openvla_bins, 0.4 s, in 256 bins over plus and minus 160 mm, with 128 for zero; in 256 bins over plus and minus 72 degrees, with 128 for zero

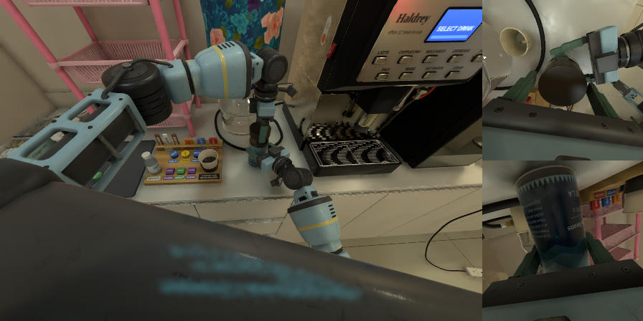R 65 -54 641, -54 -53 65, -84 41 -37, 74. L 69 -109 572, -2 65 76, 4 76 -65, 90. Base. Head 15 49. Camera 541, 0 -66 -75

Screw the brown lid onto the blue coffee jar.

128 128 128 128 128 128 149 128 128 128 129 75 66 209 128 128 128 128 128
